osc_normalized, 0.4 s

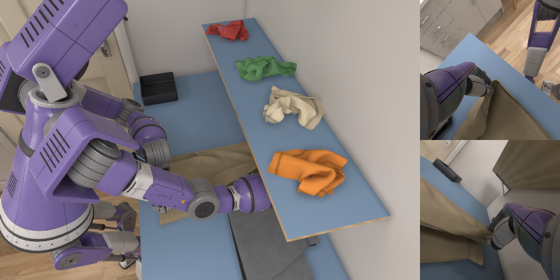R 605 -286 823, 41 38 -83, 41 74 54, 1, tips 17 30 124, 21 46 124, 4 45 125, -12 47 122. L 188 -172 846, 21 23 -95, 62 72 31, 0, tips 18 -57 121, 21 -72 125, 4 -69 126, -12 -62 121. Base. Camera 26 -641 1700, 41 50 -76, 75 -66 -3

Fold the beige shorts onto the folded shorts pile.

[0.043, 0.089, 0.158, 0.027, -0.010, -0.002, 1.00, 0.000, 0.000, 0.000, 0.000, 0.000, 0.000, 0.000, 0.000, 0.000, 0.000, 0.000, 0.000, 0.094, 0.174, 0.275, -0.114, 0.095, 0.117, 1.00, 0.000, 0.000, 0.000, 0.000, 0.000, 0.000, 0.000, 0.000, 0.000, 0.000, 0.000, 0.000, 0.000, 0.000, 0.000]
